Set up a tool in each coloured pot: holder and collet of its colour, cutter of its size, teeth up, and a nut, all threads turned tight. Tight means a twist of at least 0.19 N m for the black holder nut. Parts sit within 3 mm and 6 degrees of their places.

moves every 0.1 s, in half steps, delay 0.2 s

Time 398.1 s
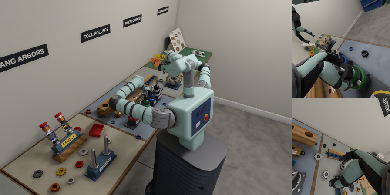C533 R544692653500600500455500589058t513504604i520574606m505574605e627667624 L511718586499600499445499416054t513494604i520428605m505428605e464679503

L501496497502398499500
L502496499500398500500
L500496500500398500500
L499496498500396500500
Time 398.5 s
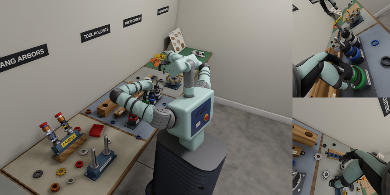C533 R544692653500600500455500589058t513504604i520574606m505574605e627667624 L512718585500600500519500402054t513494604i520428605m505428605e465667505

L501496497500396500500
L501496497499396503500
L501494497499406503500
L501494497499442503500
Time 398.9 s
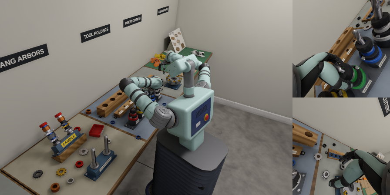C533 R544692653500600500455500589058t513504604i520574606m505574605e627667624 L512718586501600500583499444054t513494604i520428605m505428605e478655518

L500496496498478501500
hold
L500496496
Lt500496500i500503500m500503500
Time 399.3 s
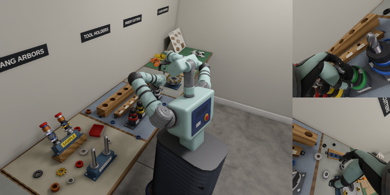C533 R544692653500600500455500589058t513504604i520574606m505574605e627667624 L511718586500600500597500477054t513494604i520428605m505428605e491647525

L502496499500502500500t500494500i500505500m500505500
L502498499500506500500i500505500
L501498497502510499500t500495500i500505500m501505500
L500496496502514499500t500499500i500501500m501500500
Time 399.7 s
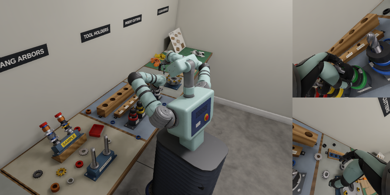C533 R544692653500600500455500589058t513504604i520574606m505574605e627667624 L512718586500600500597500475046t513490604i520431605m505431605e491648525

L500498496500524500500t500492499i499504499m500503499
L501498497500540500500t501484498i499508499m500507498
L501498497500564500500t501479497i499511499m500510498
L501496497500586500500
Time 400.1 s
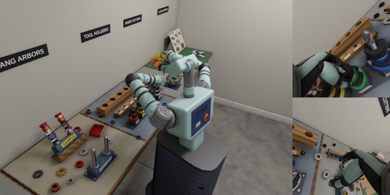C533 R544692653500600500455500589058t513504604i520574606m505574605e627667624 L511718586500600500590500457044t513488604i520432605m505432605e485650522

L501496497500596500500t501479496i499512499m500511498
L501498497500600500500
L502498496500600500500t502480496
L502498496499598498500
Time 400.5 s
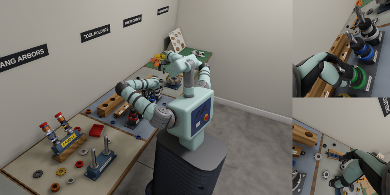C533 R544692653500600500455500589058t513504604i520574606m505574605e627667624 L511718586500600500541500409042t512487605i520432605m505433605e470663511

L502498496499600498500
L502498496502600499500
L502498496502600499500
L502498496500600500500
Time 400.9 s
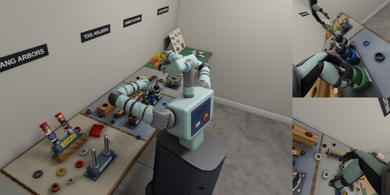C533 R544692653500600500455500589058t513504604i520574606m505574605e627667624 L511718586500600500467500406042t512487605i520432605m505433605e463673502

L502498496500600500500
L504496495500600500500
L504496495500600500500
L503496493500600500500
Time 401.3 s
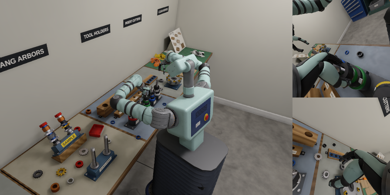C533 R544692653500600500455500589058t513504604i520574606m505574605e627667624 L511718586500600500411500454042t512488605i520433605m505433605e467681508

L503496493501600502500
L501496494501594502500
L501496494499558503500e554494546
L501496494499520503500
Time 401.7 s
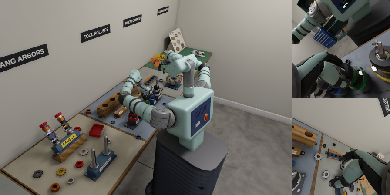C533 R544692653500600500455500589058t513504604i520574606m505574605e627667624 L511718586502600500403502525042t512488605i520433606m505434605e480680523

hold
hold
L501496494500500500500
hold
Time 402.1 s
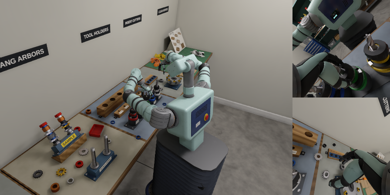C533 R544692653500600500455500589058t513504604i520574606m505574605e627667624 L512718586502600500406501534042t512489605i520434606m505434605e483680525

hold
hold
L501496494500498504500t503481497i500508499m500507498
L501496494500494504500t501492499i500504499m500503499
L500496493499484503500t500501500i500499500m500499500
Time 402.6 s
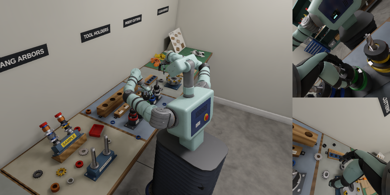C533 R544692653500600500455500589058t513504604i520574606m505574605e627667624 L512718586502600500406502534042t512489605i520434606m505434605e483680525

L500496493499470503500t500501500m500499500
L500498496499440503500t501501500i499498500m500498500
L500498496499412503500t501501500i500497500m500498500
L497498495500400500500t501503500i500495500m500495500
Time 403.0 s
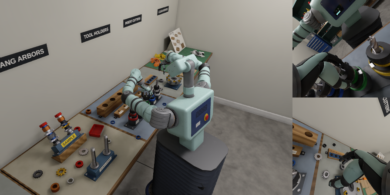C533 R544692653500600500455500589058t513504604i520574606m505574605e627667624 L512718586501600500402501521046t511491604i520433605m505433605e480681522

L498498497500396500500t501502500
L501498497500396500500
L501496497500398500500
L501496497501400502500
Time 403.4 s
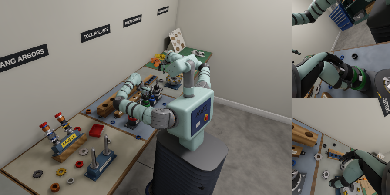C533 R544692653500600500455500589058t513504604i520574606m505574605e627667624 L511718586500600499418499443053t512494604i520428605m505429605e466682506

L502496496503400501500
L502496496502398499500
L501496497502398499500
L499496498500398500500
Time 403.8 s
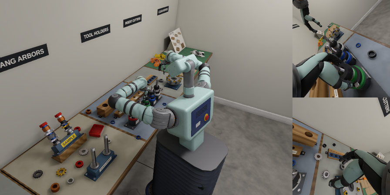C533 R544692653500600500455500589058t513504604i520574606m505574605e627667624 L512718586500600499481499402053t513494604i520428605m505428605e464671504

L499496498500398500500
L500496500501398502500
L501496497499398503500
L501496497498396501500
